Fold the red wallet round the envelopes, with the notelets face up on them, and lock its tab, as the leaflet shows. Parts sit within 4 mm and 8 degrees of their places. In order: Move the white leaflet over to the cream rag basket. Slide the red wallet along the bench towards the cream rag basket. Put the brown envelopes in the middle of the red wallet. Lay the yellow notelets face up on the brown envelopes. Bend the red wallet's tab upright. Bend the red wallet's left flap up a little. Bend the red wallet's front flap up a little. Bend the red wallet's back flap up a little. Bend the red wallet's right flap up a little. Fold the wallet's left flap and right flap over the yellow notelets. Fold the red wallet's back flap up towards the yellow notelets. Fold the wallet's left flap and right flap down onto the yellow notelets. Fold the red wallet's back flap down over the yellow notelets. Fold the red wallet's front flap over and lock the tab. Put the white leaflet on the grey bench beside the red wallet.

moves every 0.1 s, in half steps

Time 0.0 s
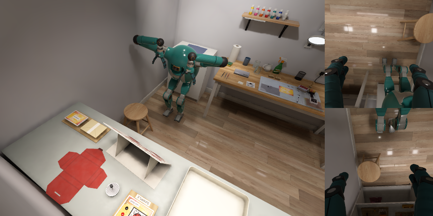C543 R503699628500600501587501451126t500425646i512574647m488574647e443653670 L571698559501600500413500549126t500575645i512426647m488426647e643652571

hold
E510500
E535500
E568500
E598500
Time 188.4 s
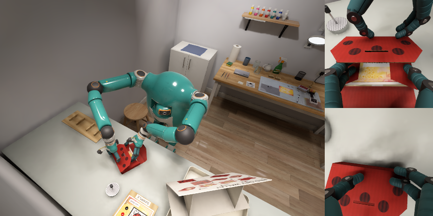C543 R439733379503600496431505572055t500461637i512537638m488529636e406650444 L461734385445576464448503586102t500561645i512442647m488442647e538649363

R502508500m500507502
R500512500502500500500m500508502 Lt500499501
R500516502m500509503
R498516502502500502500m500510503 Li500499499
R498516504t500500499m500511503 Lm500499499
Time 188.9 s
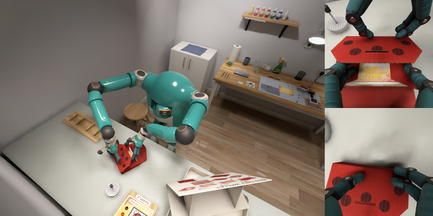C543 R440734378502600497431504572056t500462637i512537638m488531636e407650443 L461734385445576464448503585102t500562645i512443647m488442647e538650363

R498516504m500512504
Rm500513504
Rm500515505
Rm500516505
Rt500500501m500517505
R500516506m500518505
R501516506m500519505
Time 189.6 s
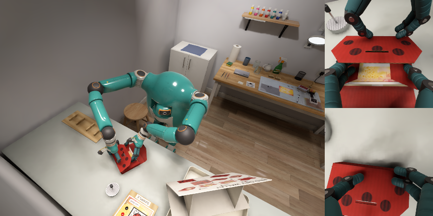C543 R440733378502600497431503572057t500461637i512537638m488533636e407650442 L461734385445576465448502585102t500562645i512443647m488441646e538650363

R503516508m500520504
R503516508m500520504e500498500
R503518508m500521504
hold
R501518510m500520504
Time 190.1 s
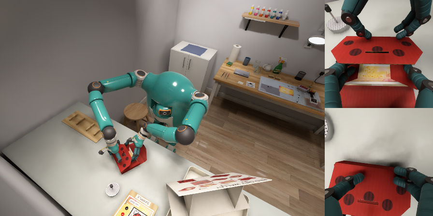C543 R441733378502600497430503572059t500461638i512537638m488536638e408648442 L461734385445576464447502585103t500562645i512443647m488441646e538650363

hold
Rm500519503 L499516494
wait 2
Rm500517503
L499514494
Rm500516503 L498512496
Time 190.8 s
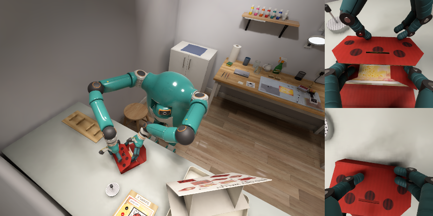C543 R441733378501600497430503572060t500461638i512537638m488539638e408648442 L461734385445576464447502585103t500562645i512443647m488441646e538650363

L500506498
L500502500
Rm500515503 L502496504
L503494506
R497520508m500512503 L505492508
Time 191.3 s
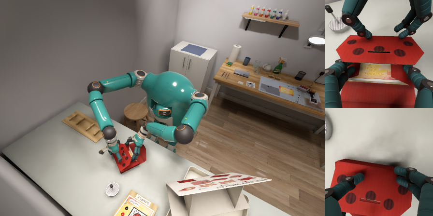C543 R441733378501600498431503572062t500462637i512537638m488543639e408648442 L462734386447576462447505585102t500561646i512441646m488441646e537649363

Rm500510503 L509492509
R497522508m500509503 L511494509t500498500m500501500
R500524506m500507503 L511496507t500499500m500500501
R500524506m500506503 L511496507
R499526508m500504503 L511496507
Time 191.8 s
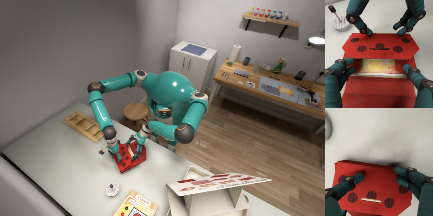C543 R441733379501600498430502572062t500461638i512537638m488544639e408648441 L465732389448576462447506585102t500560646i512441646m488441647e537648363

R499528508m500503503 L511496509
R501528508m500502503 L511496509
R502524504m500501502 L513498507t500501500m500500499
R502522504m500500502 L513498507
Rm500498502 L517496507502500500500
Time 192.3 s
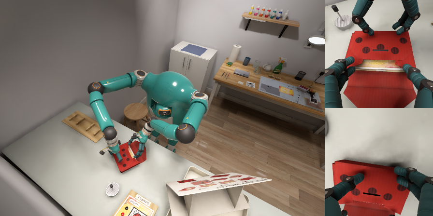C543 R441735379501600498430502572062t500461638i512537638m488544639e408649441 L468731391447576462448506585102t500560646i512441646m488441647e538647363

Rm500497502 L521486510506498502500e516486495
Rm500496502 L523480508508498505500
Rm500496502 L520480506508500505500
Rm500495502 L516488505
Rm500494502 L508494503502500500500
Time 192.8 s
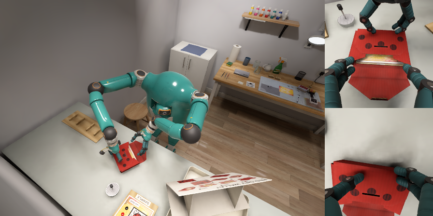C543 R441735380501600499430501572061t500462637i512537638m488542638e408649441 L474726393445576465447500585102t500560646i512441646m488441646e544644361

Rm500493502
R504518500496502496500m500493502
R504518500m500492503
hold
Rm500491503
Rm500490502
Rm500490502 L500502496
Rm500489502
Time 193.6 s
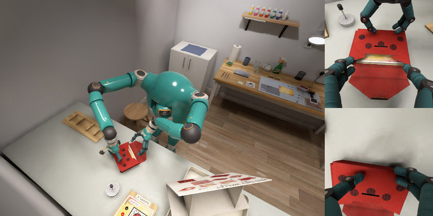C543 R441735380501600499431501572061t500461637i512537638m488541638e408649441 L474726393446576465447501585102t500560646i512441646m488441646e544644361

Rm500489502
Rm500488502
Lt500498499i500504500m500503500
Rm500488502 L501498484510502499500t500495499i500506500m500506500
Rm500487502 L503494466522504498500t500495500i500506500
Rm500487501 L506492448534506497500m500505500
L509490441542508497500t500498500e593458494
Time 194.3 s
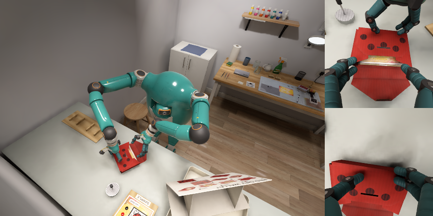C543 R441735380501600499431502572058t500461637i512537638m488535638e408649441 L475725387446581478449489585092t500556645i512447646m488446646e556641359

L505490444540508499500t500498500
Rm500496502 L497492458532508499500t500501500i500502500m500502500e533456509
Rm500499503 L495496465526506498500t500497501i500505501m500505501e505460512
Rm500501503 L493496465524504500500t500499500i500501500m500500501e501476508
Rm500503504 L489502465524504500500m500499500e506510497
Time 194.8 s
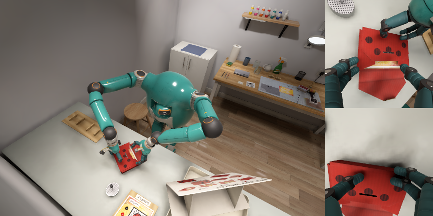C543 R441736380502600498431503572055t500461637i512537638m488530637e407650442 L475724377447584506453465581086t500554646i512450647m488450647e565631361

Rm500505504 L481504466524504500500i500498500e513544485
Rm500506504 L481508468524506498500
Rm500507504 L480512470526506498500
Rm500508504 L475510466528506498500
Rm500509504 L476518474524506498500
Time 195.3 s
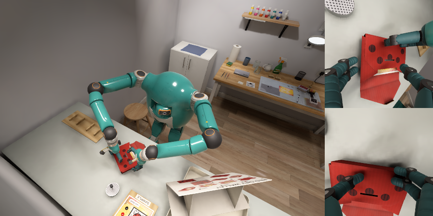C543 R442735380502600498431503572056t500461638i512537638m488532637e408650442 L469725368448581527456448573088t500554645i512448647m488448646e567648356

Rm500510504 L481524488514504501500
Rm500511504 L486524505
Rm500512504 L487518511
Rm500512504 L487510515
Rm500513504 L489506513
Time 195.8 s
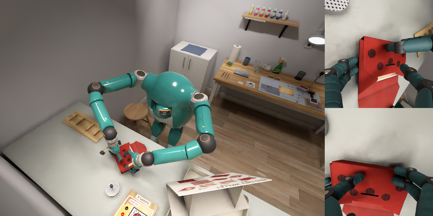C543 R442735379502600498431503572057t500461638i512537638m488533637e408650441 L465730368449579533457443570089t500554645i512448647m488448646e564655356

Rm500514504 L491502513
Rm500515504 L493502511
Rm500515504 L493502509
Rm500516504 L493502509
Rm500517504 Lm500502501
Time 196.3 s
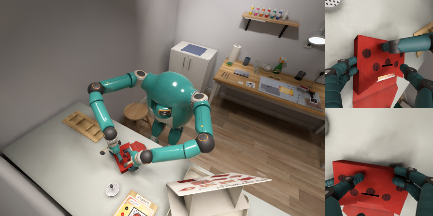C543 R442735379502600498431503572058t500461638i512537638m488534637e408650441 L464730371449579533457443570090t500554645i512447646m488446646e562654356

L496500504
Rm500518504
L498502502i500503500m500502500
Rm500517504 Lm500503500
L500502498
